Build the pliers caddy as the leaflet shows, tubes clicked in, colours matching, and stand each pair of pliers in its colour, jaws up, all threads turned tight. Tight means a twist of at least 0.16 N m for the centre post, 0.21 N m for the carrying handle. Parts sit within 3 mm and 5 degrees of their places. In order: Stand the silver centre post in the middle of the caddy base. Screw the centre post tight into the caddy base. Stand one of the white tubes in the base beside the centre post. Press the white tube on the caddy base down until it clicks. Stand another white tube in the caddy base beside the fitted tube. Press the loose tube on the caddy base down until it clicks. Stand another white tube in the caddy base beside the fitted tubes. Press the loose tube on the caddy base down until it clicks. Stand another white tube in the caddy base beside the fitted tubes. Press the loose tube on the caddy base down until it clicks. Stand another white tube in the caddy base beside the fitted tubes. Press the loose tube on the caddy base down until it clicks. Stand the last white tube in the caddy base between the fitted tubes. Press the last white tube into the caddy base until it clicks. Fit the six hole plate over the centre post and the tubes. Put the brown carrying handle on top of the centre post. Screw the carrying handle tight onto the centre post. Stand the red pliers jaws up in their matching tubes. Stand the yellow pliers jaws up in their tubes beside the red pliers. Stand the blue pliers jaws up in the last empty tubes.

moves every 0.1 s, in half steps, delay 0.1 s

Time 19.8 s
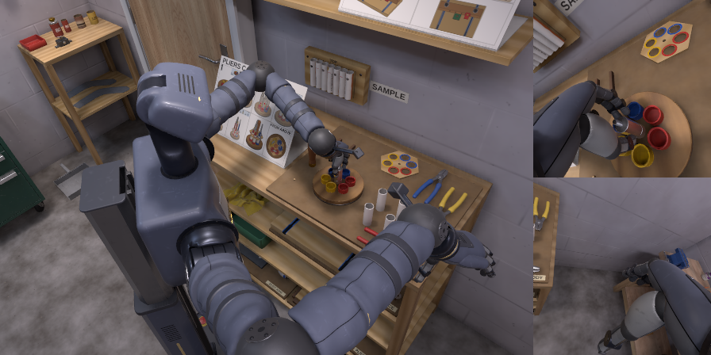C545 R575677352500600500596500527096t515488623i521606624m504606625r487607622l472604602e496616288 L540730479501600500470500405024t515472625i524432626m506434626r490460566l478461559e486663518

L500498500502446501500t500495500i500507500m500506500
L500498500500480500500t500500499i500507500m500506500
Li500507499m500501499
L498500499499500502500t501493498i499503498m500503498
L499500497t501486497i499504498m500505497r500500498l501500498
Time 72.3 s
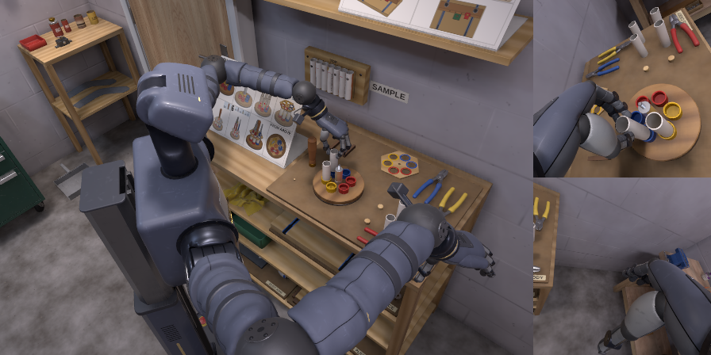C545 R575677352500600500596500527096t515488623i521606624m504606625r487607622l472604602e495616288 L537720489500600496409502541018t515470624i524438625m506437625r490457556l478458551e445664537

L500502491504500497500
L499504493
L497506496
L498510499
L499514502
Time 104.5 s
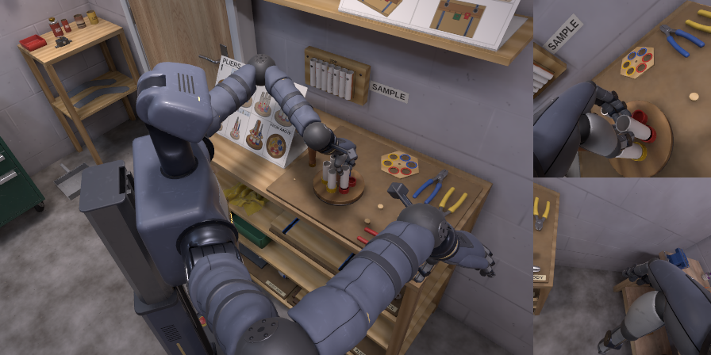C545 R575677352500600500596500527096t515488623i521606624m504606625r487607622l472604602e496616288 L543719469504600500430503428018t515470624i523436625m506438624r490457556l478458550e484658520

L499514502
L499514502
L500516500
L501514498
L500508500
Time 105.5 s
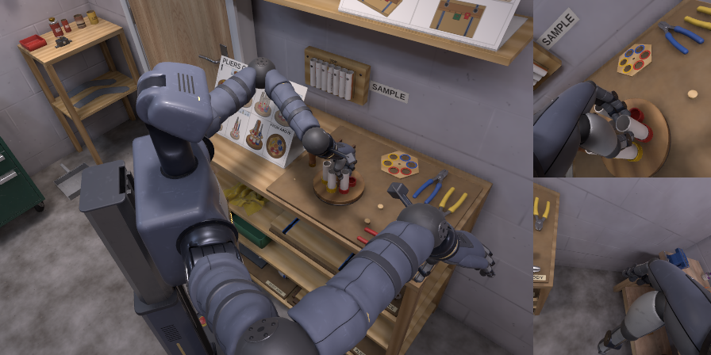C545 R575677352500600500596500527096t515488623i521606624m504606625r487607622l472604602e496616288 L543724469505600499430503428018t515470624i523435626m506438624r490457556l478458550e483661520

Lt500501500i500499500m500498500
Lt500502500i500497500m500497500
Lt500503499i500496499m500496499
Lm500497500
Lt500502500i500498500m500498500r500502502l500501502
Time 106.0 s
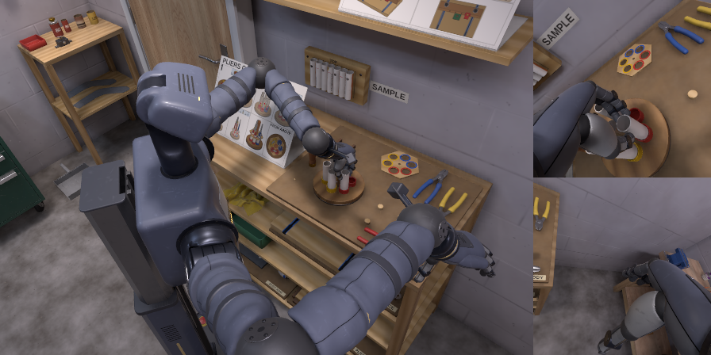C545 R575677352500600500596500527096t515488623i521606624m504606625r487607622l472604602e496616288 L543724469505600499430503428025t514473624i524432625m506434624r490457556l478458550e483661520

Lt501502501m500498501r500503504l500501503
L501494498r500502507l501502506
L503484499500500504500l500500504
L503478499501500507500r500500503l500500502
L503478499502500505500r500500502l500500502
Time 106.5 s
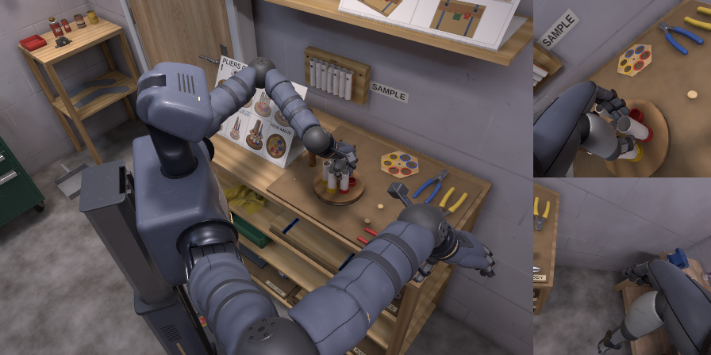C545 R575677352500600500596500527096t515488623i521606624m504606625r487607622l472604602e496616288 L544722469503600499430501428030t515476624i524430626m506431625r490459563l478460556e484659520

L503484499t500495500i500506500m500505500r500500503l501501504
L502490501501500503500l501501503
Lt500495500i500506500m500505500
L500498500t500496500i500506500m500505500
Lt500496500i500506500m501505500
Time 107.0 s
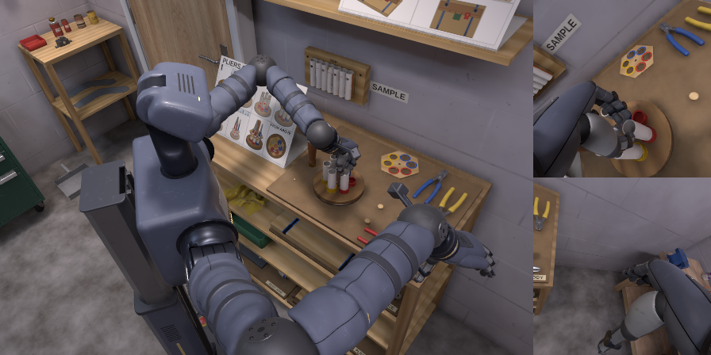C545 R575677352500600500596500527096t515488623i521606624m504606625r487607622l472604602e496616288 L544719469500600500430500428019t515471624i524437626m506437625r490459566l479461559e485658519

Lt500496500i500507500m501505500
Lt500496500i500507500m500505500
L500502500t500496500i500507499m500505500
L500504500t500496500i500506499m500505500e500492500
L500506500t500496500m500505500e500494500
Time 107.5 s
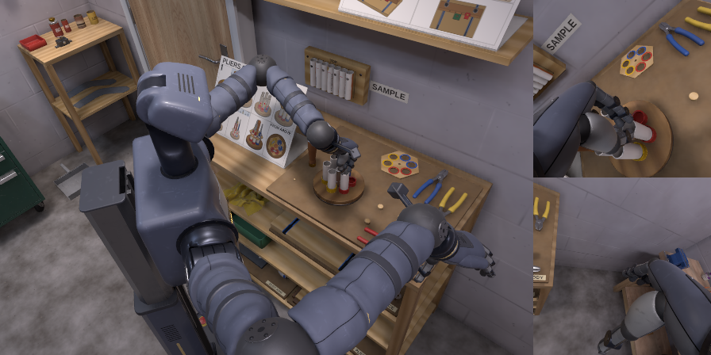C545 R575677352500600500596500527096t515488623i521606624m504606625r487607622l472604602e496616288 L544719469500600500430500428003t515465624i524447626m506445625r490459566l479461559e485658519

L500508500t500495500m500504500
L498514499t500495500
L499522502t500495500
L500530504t501496498i499502499m500503498
L500538504t501491496i498505498m499506497r500500497l500500498
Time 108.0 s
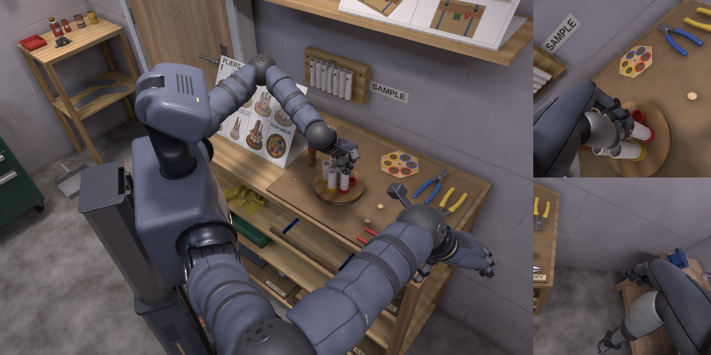C545 R575676351500600500596500527096t515488623i521606624m504606625r487607622l472604602e495616288 L544719468502600500430501429000t515458624i524449625m507449626r490459566l479461559e485658519

L499544506t501487495i498508497m499508496l501500497
L498546508r500500497
Lr500500497l501499497
hold
Lr500500497l500500498
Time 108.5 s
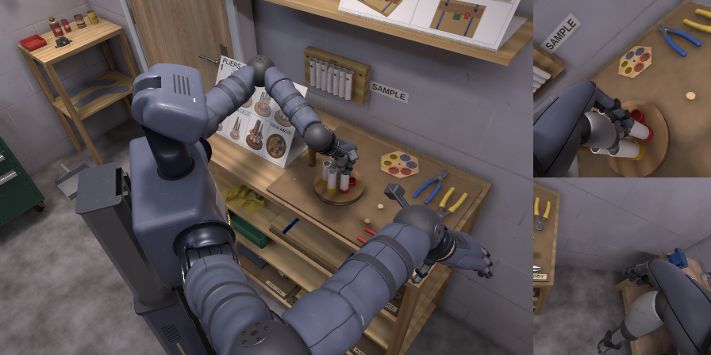C545 R574676351501600500596499527096t515488623i521606624m504606625r487607622l472604602e495616288 L543720468503600499430502429000t514457623i524451625m507450625r490460562l479460556e485659519

Li498505498r500500497l500500498
L502538510
L502528510r500499497l500499498
L503514508t502491496i498504498m499505497r500500499l500500499
L503502508t501499499i499497500m500498499r500500502l500500502
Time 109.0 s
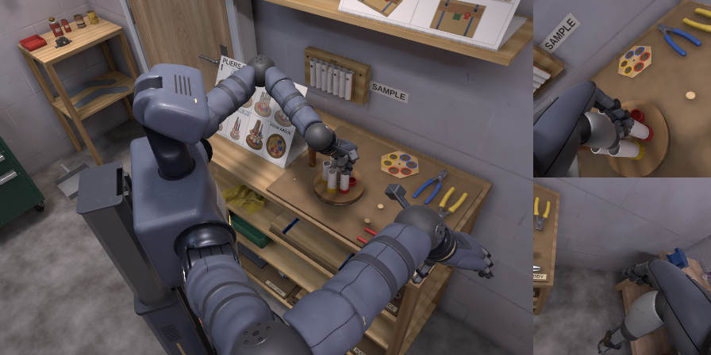C545 R574677351500600500596500527096t515488623i521606624m504606625r487607622l472604602e495617288 L544720468501600499430500429000t515457623i524451625m507450625r490459558l478460553e485658519

L505484504t501506501i501491501m500492500r500501504l501501505
L509460495500502500500t500517501i501483501m500481501r500500507l500501504
L518454475500510500500t500521501i500480500m500479501e513472486
L534470452502518501500m500485500l500500502e531474472
L551488433501524498500t500508500i500492500r500500502
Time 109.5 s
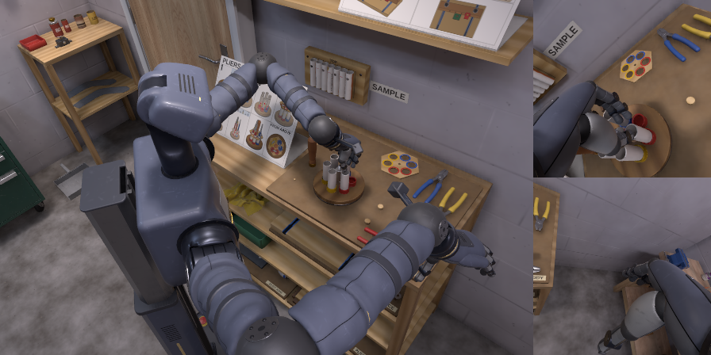C545 R575676352500600500596500527096t515488623i521606624m504606625r487607622l472604602e496616288 L547713465500600500427500432029t515475624i524432625m506430625r490460565l478461557e488654516

L562502421500528500500i500497500l501500502
L566506416500532500500
L567506414501534498500e550504441
L567506414499534497500e547504438
L568506412498534499500e542506438
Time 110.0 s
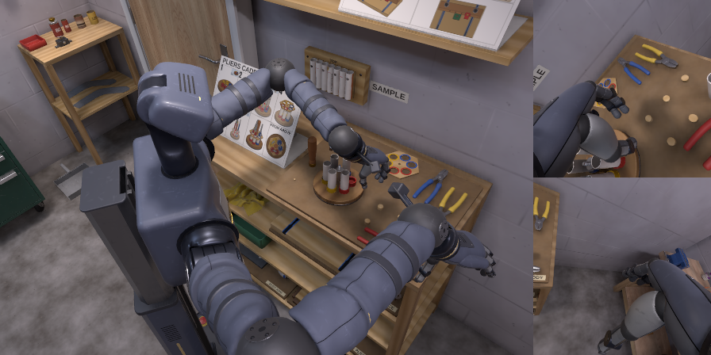C545 R575677352500600500596500527096t515488623i521606624m504606625r487607622l472604602e496616288 L563713443500600500411500455038t515480624i524427625m506426625r490460566l479461559e502655500

L567506414500532500500
L567506414501532498500
L561514422499530497500
L552526436499526497500
L536536455499518497500e518526457
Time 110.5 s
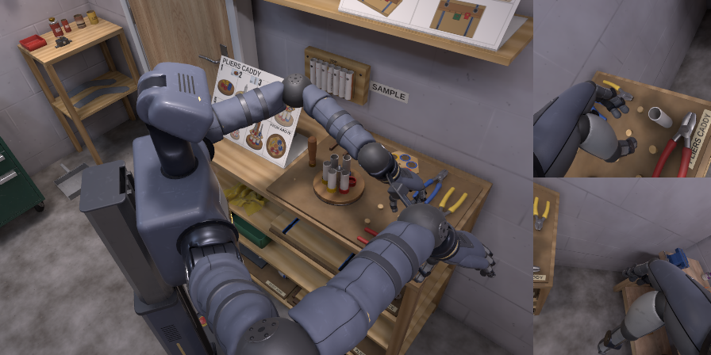C545 R575677351500600500596500527096t515488623i521606624m504606625r487607622l472604602e495616288 L580716420500600500401500483038t515480624i524427625m507426625r490460566l479461559e511659482

L520542476e510520474
L508536493498504499500
L502518501
hold
hold
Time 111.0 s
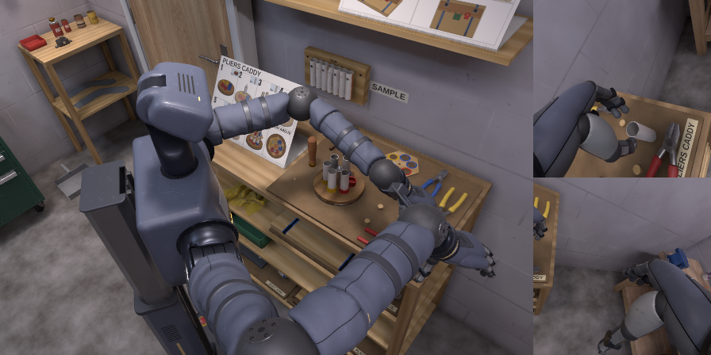C545 R575677352500600500596500527096t515488623i521606624m504606625r487607622l472604602e496616288 L584724416500600500401500490038t515480624i524427625m507426625r490460566l479461559e512663479

hold
L500516500
L500534500502500501500t500495500i500504500m500504500
L500540500t500489500i500511500m500511500
L500532500t501490498i500504499m500504499r500500499
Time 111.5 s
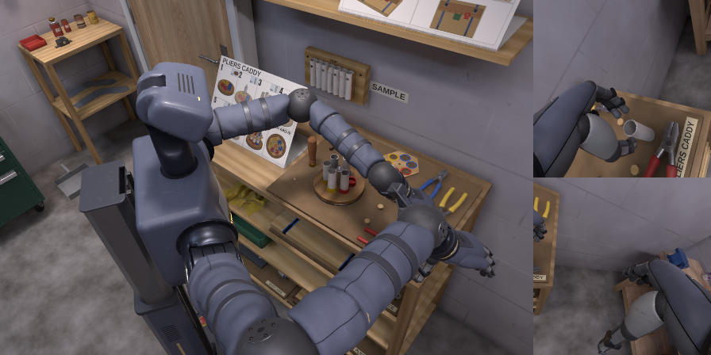C545 R575677352500600500596500527096t515488623i521606624m504606625r487607622l472604602e496616288 L584728416500600500401500490033t515477624i524429625m506429625r490460566l479461559e512666478

L498520499t500498500i500502500m500502500r499500500
Lt500499500i500501500m500501500
Lt501486496i499509498m499509498r500500498l500500499
Lt503472489i498516495m499515494r500500497l500500497
Lt504466485i498518494m499517493
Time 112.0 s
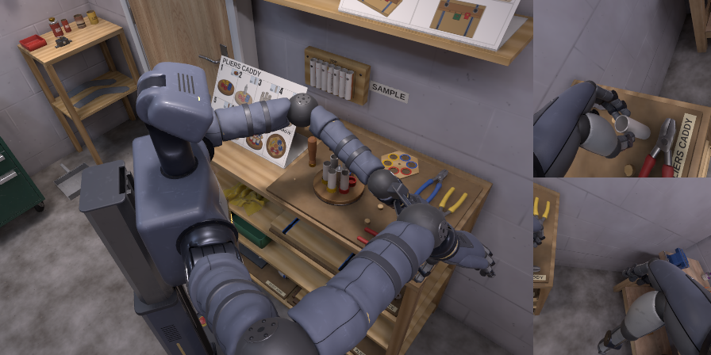C545 R575677352500600500596500527096t515488623i521606624m504606625r487607622l472604602e496616288 L584732416500600500401500490019t515469624i524435625m506435625r490460565l479461559e512668478

Lr500500497l501499497
Li497518494m500517493r500500497
Lm500516493l501499498
L500496500t503470487i497516494m499515493r500500497l500500498
L500476500t503472488i497515495m499514494l500500498
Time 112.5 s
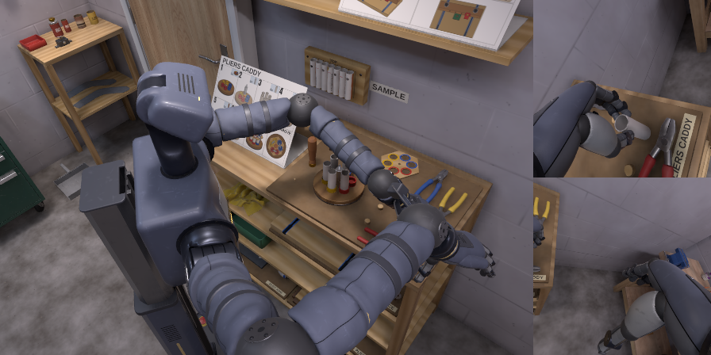C545 R575677352500600500596500527096t515488623i521606624m504606625r487607622l472604602e496616288 L584732416500600500401500490017t515468623i524436625m507436625r490460561l479460554e512668478

L499454502t502475490i497513496m499513495r500499497l500500498
L498438514t502477491m500512495l500499498e495462515
L494432528t502478492i498512496m500511495r500499498e488456530
L490440555t502479492r500499498e478462552
L485454579498500499500t502480493m500510496l500499499
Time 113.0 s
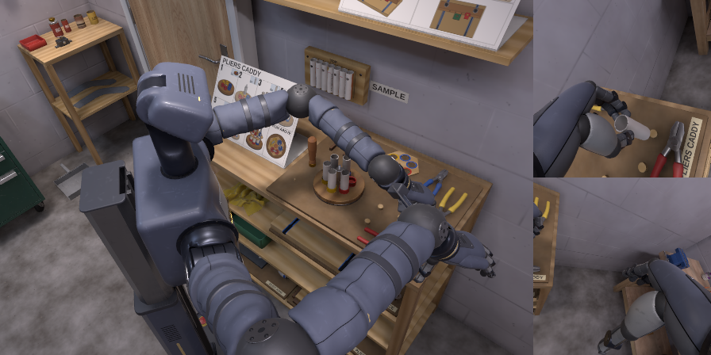C545 R575677351500600500596500527096t515488623i521606624m504606625r487607622l472604602e495616288 L583718420500600500401500490017t515469623i524436625m506436625r490459557l478459552e510659484

L481464597i498511496r500499499
L476470604498500499500t502478492i498512496m500511495r500498499
L467476604e442484586
L458480599t502476491i498513496m500512495
L448484593499500497500t502474490
